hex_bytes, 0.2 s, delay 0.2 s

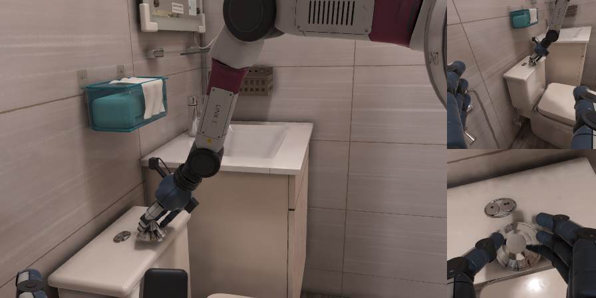R -183 408 872, -60 75 29, 43 0 90, 39, tips 0 -31 145, 23 26 146, 0 26 146, -23 29 147. L -70 193 249, -27 7 96, 94 22 25, 126, tips 0 76 145, 23 -74 147, 0 -74 147, -23 -74 147. Camera 1135, -1 26 96, 100 3 0

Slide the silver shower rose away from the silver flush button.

81E85B81D800800800D32800800800800800800800800800800800800800800800800800800000800800800800800800800800800800800800
